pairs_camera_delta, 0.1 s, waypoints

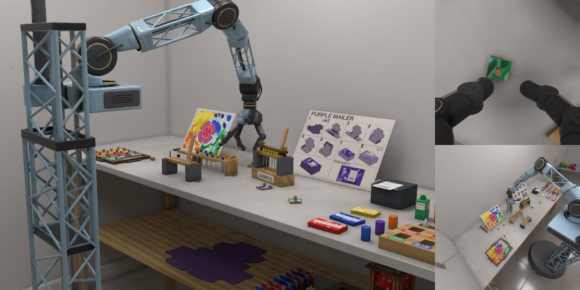R 144 7 2519, 0 98 19, -96 -5 26, 32, tips 0 -29 176, 30 125 157, 0 26 178, -30 124 157. Camera 583, 0 -98 -19

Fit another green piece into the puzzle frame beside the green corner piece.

position x=+17 y=+30 z=+3 rotation rx=+0.1 ry=+0.4 rz=-0.5 grip=+1 thumb thumb_x=+0 thumb_y=-1 thumb_z=+0 index index_x=+0 index_y=+0 index_z=+1 middle middle_x=+0 middle_y=+0 middle_z=+0 ring ring_x=+0 ring_y=+0 ring_z=+1
